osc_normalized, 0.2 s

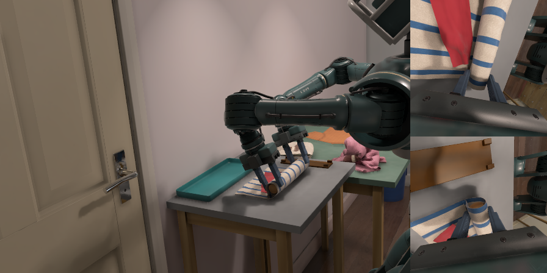R 392 -100 43, -38 10 -92, -92 -1 39, 39. L 390 112 43, -37 -10 -92, -93 0 38, 39. Base. Camera -193 1271 570, 56 -79 -27, -83 -55 -10

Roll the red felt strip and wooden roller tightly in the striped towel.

[0.010, -0.001, -0.023, 0.000, 0.375, -0.002, 0.49, 0.012, 0.001, -0.027, -0.004, 0.375, -0.005, 0.50, 0.000, 0.000, 0.000]
